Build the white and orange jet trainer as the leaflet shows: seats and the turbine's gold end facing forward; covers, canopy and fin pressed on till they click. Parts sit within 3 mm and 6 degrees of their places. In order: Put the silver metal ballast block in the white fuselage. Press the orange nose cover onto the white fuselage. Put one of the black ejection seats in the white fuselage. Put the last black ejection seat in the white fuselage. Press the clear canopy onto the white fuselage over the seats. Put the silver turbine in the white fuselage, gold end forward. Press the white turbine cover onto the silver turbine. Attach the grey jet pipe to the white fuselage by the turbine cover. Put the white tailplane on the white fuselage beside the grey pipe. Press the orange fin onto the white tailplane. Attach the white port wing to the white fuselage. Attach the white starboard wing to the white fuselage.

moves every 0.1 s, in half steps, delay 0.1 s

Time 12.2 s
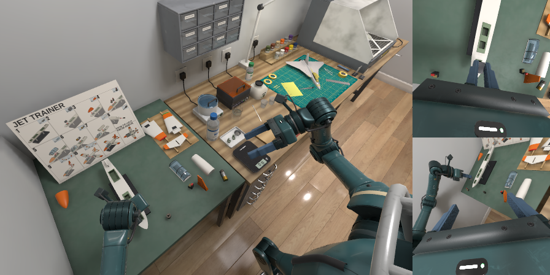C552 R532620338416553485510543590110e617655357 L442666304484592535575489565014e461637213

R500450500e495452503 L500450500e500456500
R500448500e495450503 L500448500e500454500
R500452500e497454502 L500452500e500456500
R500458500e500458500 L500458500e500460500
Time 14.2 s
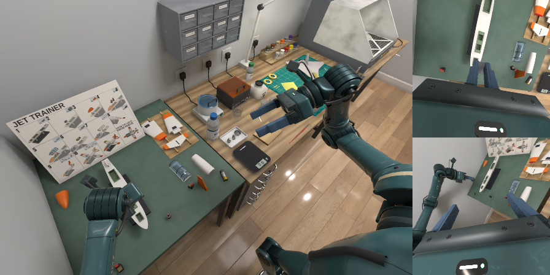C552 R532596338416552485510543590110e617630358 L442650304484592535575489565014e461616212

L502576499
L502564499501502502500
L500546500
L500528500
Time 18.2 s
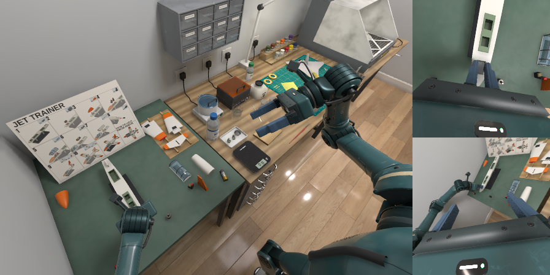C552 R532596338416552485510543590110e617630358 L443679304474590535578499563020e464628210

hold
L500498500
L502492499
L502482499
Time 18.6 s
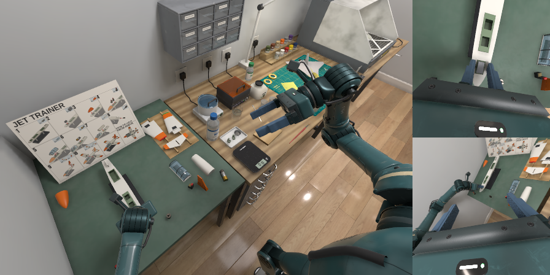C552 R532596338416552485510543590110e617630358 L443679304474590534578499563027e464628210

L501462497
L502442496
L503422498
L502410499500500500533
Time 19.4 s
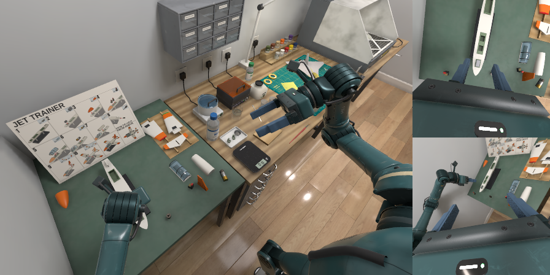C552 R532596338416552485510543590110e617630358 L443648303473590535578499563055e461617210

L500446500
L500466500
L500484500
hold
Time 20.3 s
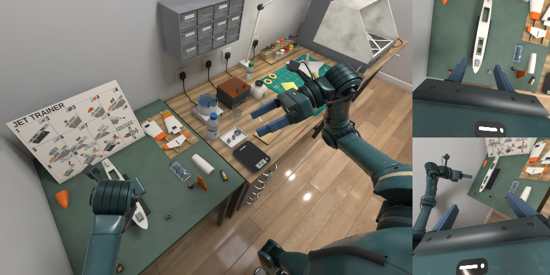C552 R533596338416552485511543590110e617630358 L443638304474590535578499562060e460612213

B517505461
B521506449
B525506439
B529507431
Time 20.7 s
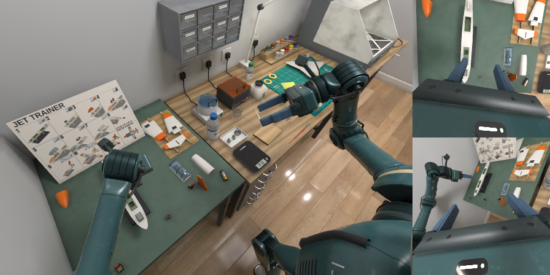C552 R539596348415553496522543588110e624630357 L446638325478590538585499552060e453612229

B531508426
B532508424
B532507424
B532507426
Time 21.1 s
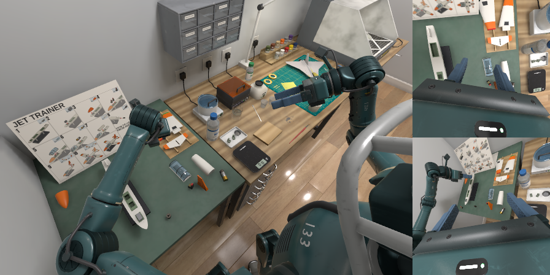C552 R553596363416552514541543581110e638630353 L457638361487590541595499532060e443612265

B529507431
B526506439
B521505448
B517504459
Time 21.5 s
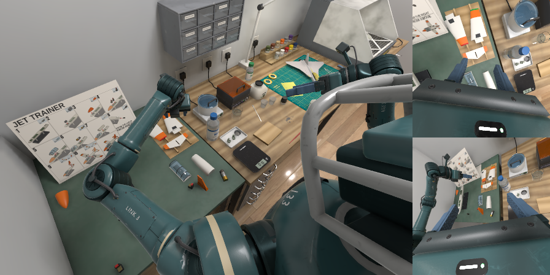C552 R568596374421552530556543571110e650630347 L474638391495590543599499513060e442612301

B512503472
B506502485
hold
hold
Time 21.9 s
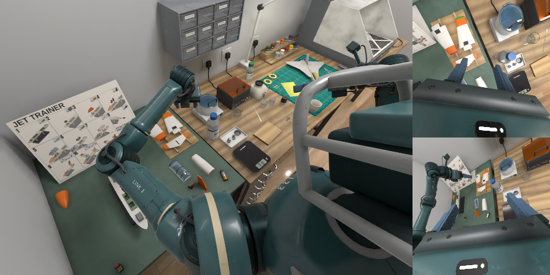C552 R575596377423553536561543567110e655630344 L482638401498590543600499506060e443612317

hold
hold
hold
hold
R500502500
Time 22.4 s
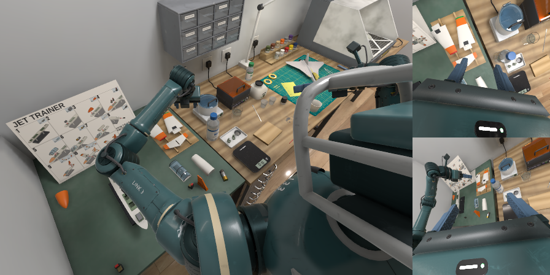C552 R574596377423552536561543567110e655630344 L482638400498590544600499506060e443612316

R500510500e500510500 L500510500e500510500
R500524500e500524500 L500524500e500524500
R500540500e502538499 L500540500e500538500
R500550500e502548496 L500550500e499546498
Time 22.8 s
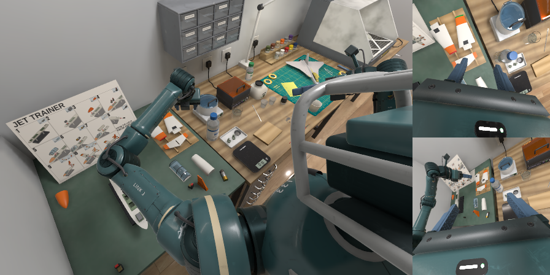C552 R574599377423552536561543567110e655633343 L482642400498590544600499506060e443614316

R500552500e501550495 L500554500e499548498
R500544500e501544497 L500546500e500544500
R500542500e500542500 L500542500e500542500
R500544500e500544500 L500542500e500544500
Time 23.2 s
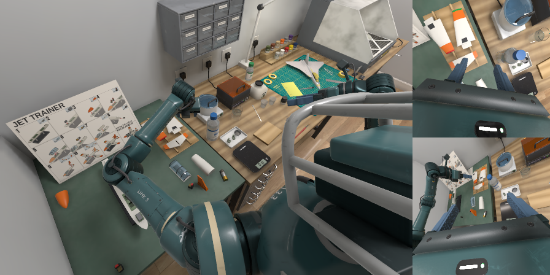C552 R574610377423552536561543567110e656643343 L482652400498590544600499506060e443624316

R500542500e500542500 L500544500e500544500
R500538500e498540501 L500540500e500540500
R500532500e498534504 L500532500e501536502
R500520500e498524508 L500518500e501526502
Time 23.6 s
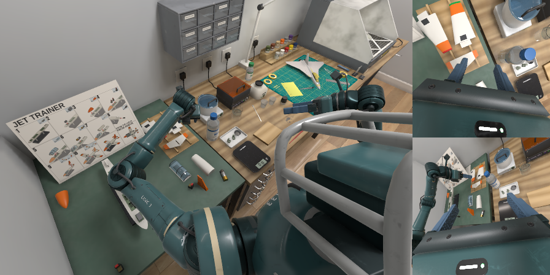C552 R574619377423552536561543567110e656652343 L482661400498590544600499506060e443633316

L500506500
hold
hold
hold
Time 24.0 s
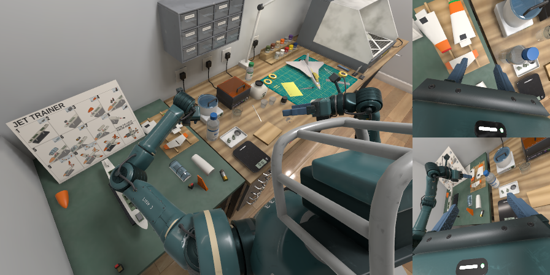C552 R574620377423552536561543567110e655655344 L482662400498590544600499506060e443636317

hold
L490498495500498500500
L475496485498496501500
L451494473498494501500
L431494463496492500500
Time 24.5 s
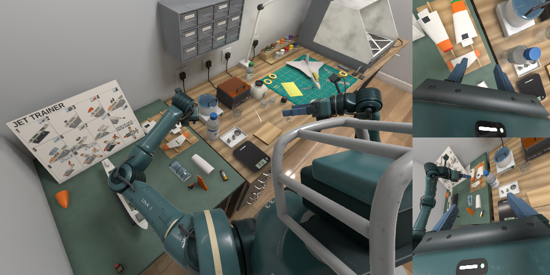C552 R575620377423552536561543567110e655655344 L479662399497590543600499507060e442636315

L414496454496490500500
L403500449496488500500
L400502446495486503500
L400502446495486503500
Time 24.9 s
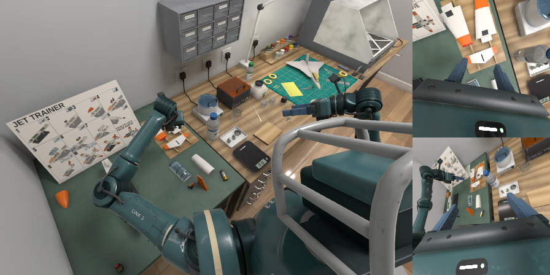C552 R574620377423552536561543567110e655655344 L462661390494591541599500514060e434635303

L400506446494488501500
L400508446494488501500
L400508446494488501500
L401510445496486500500
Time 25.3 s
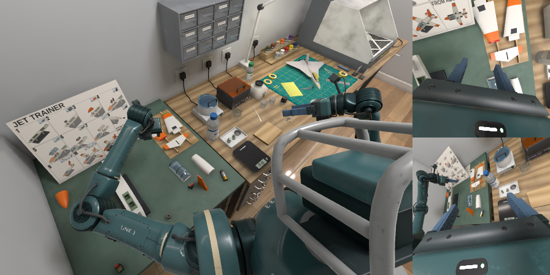C552 R574620377423552536561543567110e655655344 L441662378489593536597502524060e427633289

L401512445496486500500
L400514446494486501500
L401518448494488501500
L402520447496488500500
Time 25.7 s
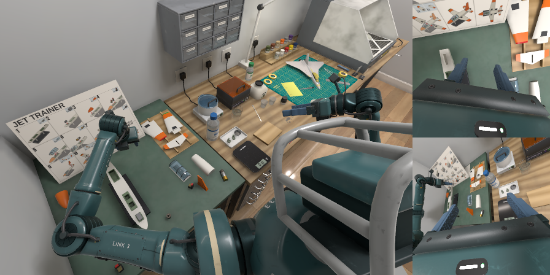C552 R574620377423552536561543567110e655655344 L419665366485594531594504533060e424631276

L403520444496488500500
L401522445494486501500
L402526447494486501500
L405530448496488500500
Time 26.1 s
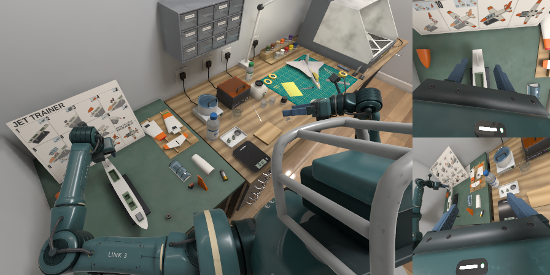C552 R574620377423552536561543567110e655655344 L398669355483595526591505541060e423629268

L405532448496488500500
L408536448496486500500
L412544451496486500500
L415550453494488501500
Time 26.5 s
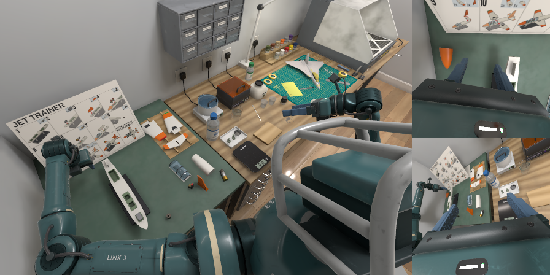C552 R574620377423552536561543567110e655655344 L378676344481596521587506550060e423629265

L426552458494488501500
L437550466496490500500
L458540477497492499500
L476528487
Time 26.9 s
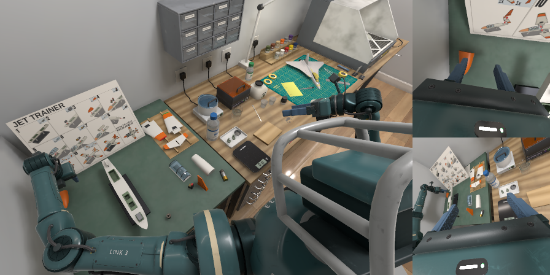C552 R574620377423552536561543567110e655655344 L362687335480597516582508557060e424632270

L490514495
hold
hold
hold
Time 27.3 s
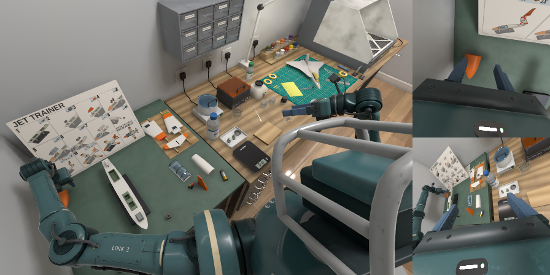C552 R574620377423552536561543567110e655655344 L359691333479597515581508558060e424633272

hold
L493504492
L486510485500498500500
L480520479
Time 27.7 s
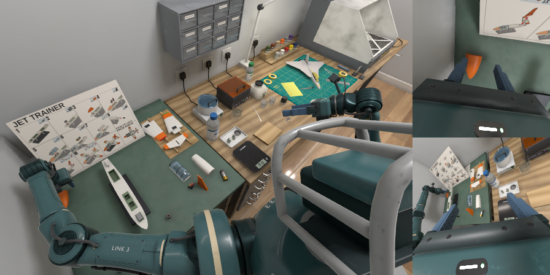C552 R575620377423552536561543567110e655655344 L358691332479597515581509558060e424633272

L480526479501498502500
L485530486
L491528496
L492526498
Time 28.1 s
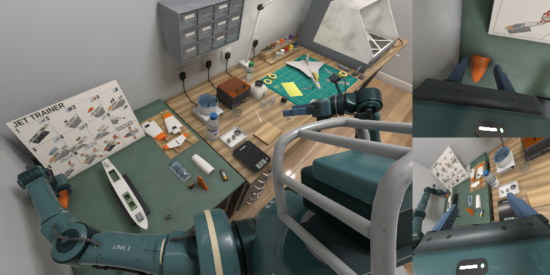C552 R575620377423552536561543567110e655655344 L355696329478596515580509559060e424635273

L492520498
hold
L495506496501500497468
hold
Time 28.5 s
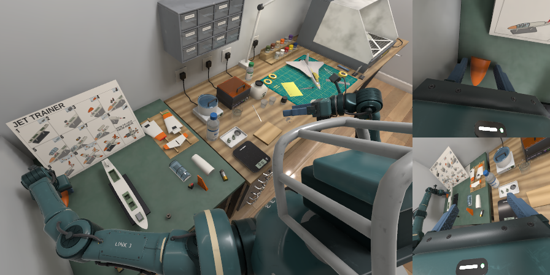C552 R575620377423552536561543567110e655655344 L354699329477596514580510560058e425637275

hold
hold
hold
hold
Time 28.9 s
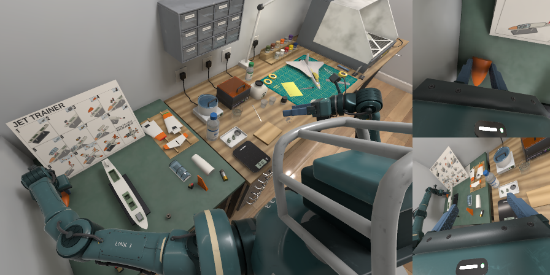C552 R575620377423552536561543567110e655655344 L354699330477596514579510560038e425637275

hold
hold
L497498495
L497490495
L501472495501504497500
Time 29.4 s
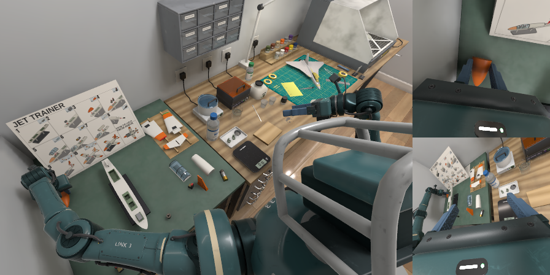C552 R575620377423552536561543567110e655655344 L354699330477596514579510560037e424636275

L507452496
L518432499501504497500
L522434501501504497500
L514466501501504497500
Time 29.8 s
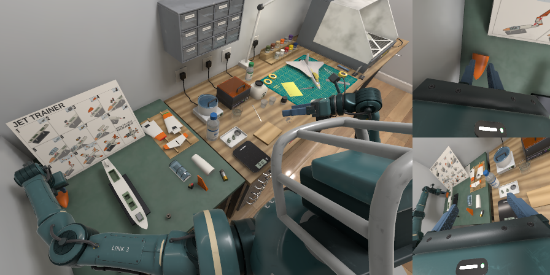C552 R574620377423553536561543567110e655655344 L355692329478596515580509559028e424633271

hold
hold
L501506502500500500532
L501512502502498499500
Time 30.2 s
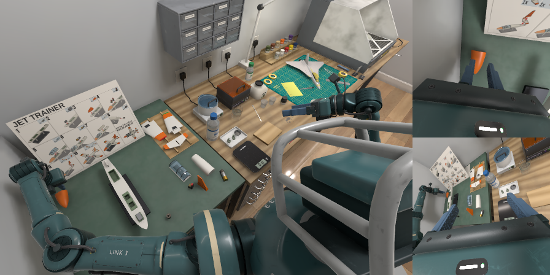C552 R574620377423553536561543567110e655655344 L357686329480597516582508557028e423631269

L499520503501498497500
L499522503501498497500
L500520504501498497500
L499516503
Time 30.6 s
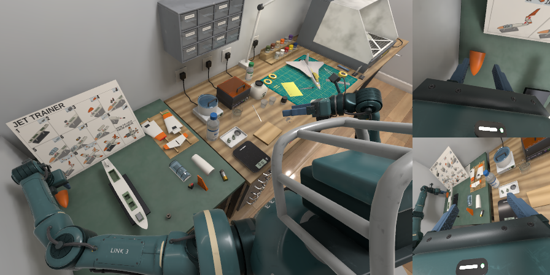C552 R574620377423552536561543567110e655655344 L357689330481597516581506558058e424633270

L499510503502498499500
L500504500
hold
hold
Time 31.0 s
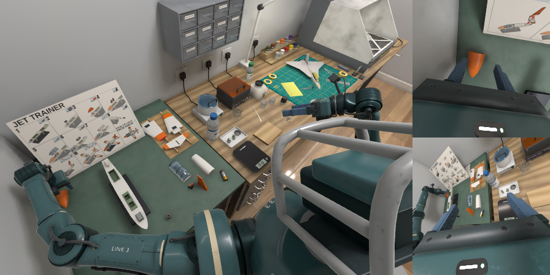C552 R574620377423552536561543567110e655655344 L357692330482597516580505560060e424633271

hold
L495504496
L488512491
L485522490500498500500
L484530493
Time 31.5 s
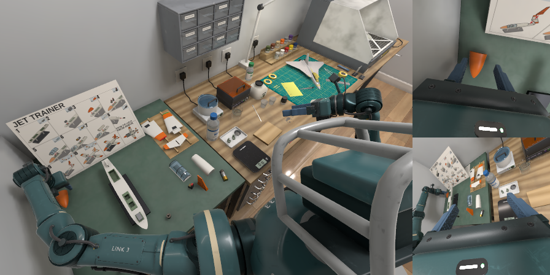C552 R575620377423552536561543567110e655655344 L356692329481597516580505560060e424634272

L485532495
L486532497
L490526495
L491520494
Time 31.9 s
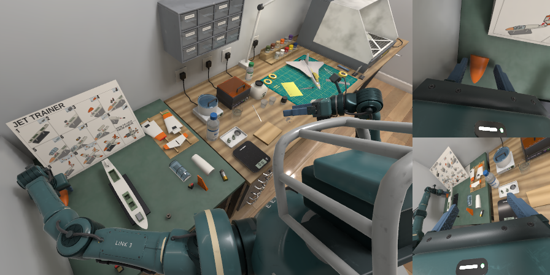C552 R575620377423552536561543567110e655655343 L354698330480597515579507561060e425636276

hold
L493510492504502495468
hold
hold
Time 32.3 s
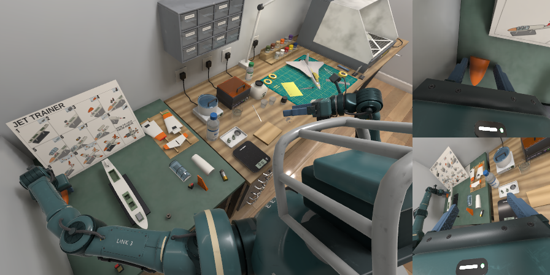C552 R575620377423552536560543567110e655655344 L354699330480597515579507561055e425637278

hold
hold
hold
hold
hold
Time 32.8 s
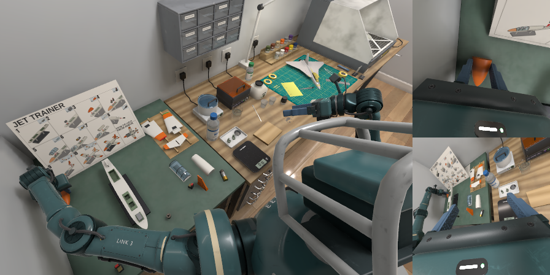C552 R575620377423552536560543567110e655655344 L354699330480597515578507562038e425637278

L502504499501502497500
L510502508500500500500
L517502516
L524504520
L523504519
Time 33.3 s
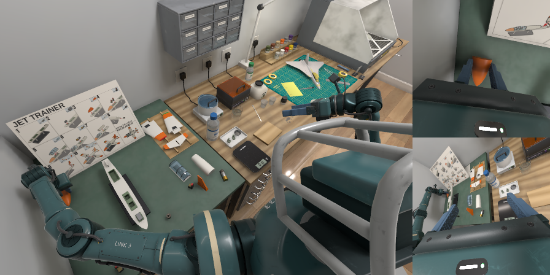C552 R574620377423552536560543567110e655655344 L355699331479597515578508562037e425637276

L519504516501500497520
L512506509
hold
hold
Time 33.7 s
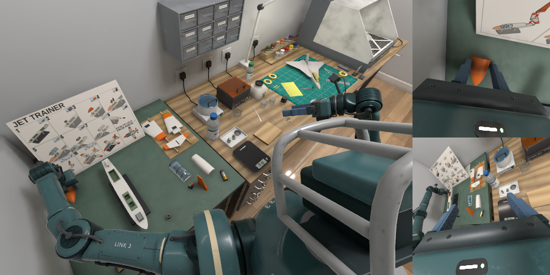C552 R574620377423552536561543567110e655655344 L359699335479597515578507562048e425637275

hold
hold
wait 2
L497504499504498495500
L493506497507496489500
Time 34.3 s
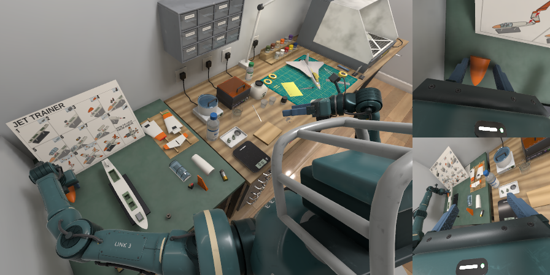C552 R574620377423552536561543567110e655655344 L359699335480597515578507562057e425637275

L495506496506496491500
hold
hold
hold
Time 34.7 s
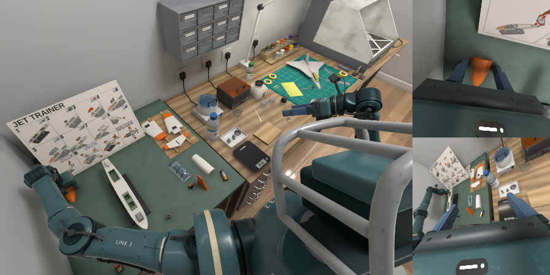C552 R574620377423552536561543567110e655655344 L358700334485597519577500564057e425638277

L498500501500500500471
hold
L500500500
hold
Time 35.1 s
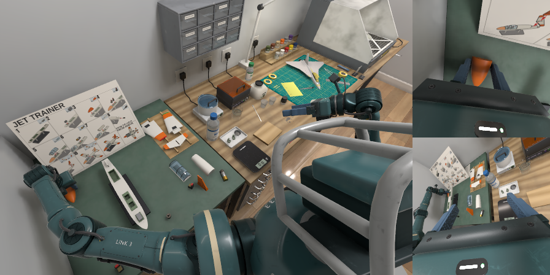C552 R574620377423552536561543567110e655655344 L358700334484597519577500564043e425638277

hold
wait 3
L500494500
L500484500
L503464501
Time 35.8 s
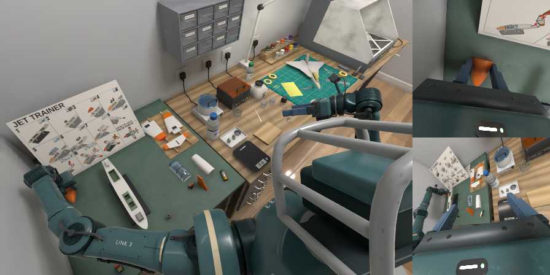C552 R574620377423552536561543567110e655655344 L358700334484597519577500564041e425637277

L507442500501502497500
L513420502501504497500
L520406502499506498500
L529398501499506498500
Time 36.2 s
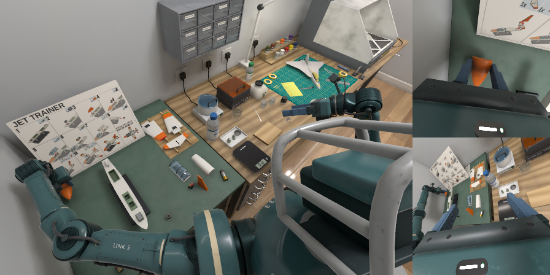C552 R574620377423553536561543567110e655655344 L360688334486597519578499563041e424633274

L536396502501506497500
L545398501501506497500
L553404503501506497500
L563412504499506498500
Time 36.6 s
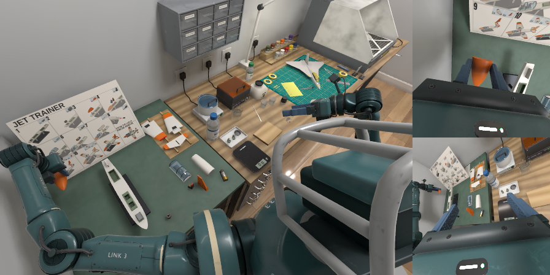C552 R574620377423553536561543567110e655655344 L367666334487597520581498559041e423628268

L573424505499508498500
L575444504500508496500
L570464504
L554484505501504497500
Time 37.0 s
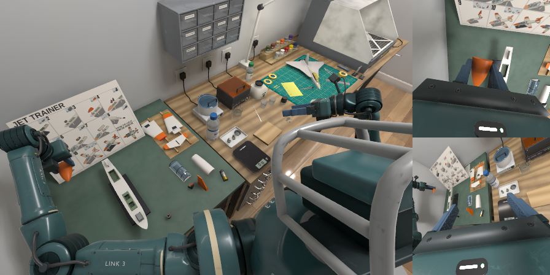C552 R575620377423552536561543567110e655655344 L382650335489597520584498555041e423625264

L536498502
L517504501
hold
L500502500499500498500
